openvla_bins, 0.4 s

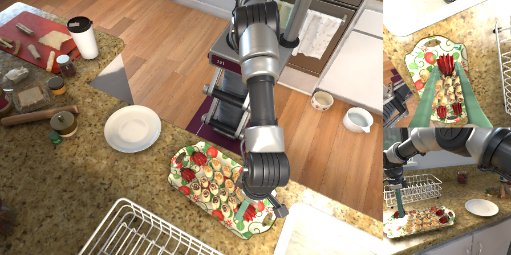R 148 226 766, -1 55 84, -61 66 -44, 39. Camera 826, 1 -55 -84

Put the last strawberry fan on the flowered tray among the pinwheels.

128 129 128 128 128 128 102
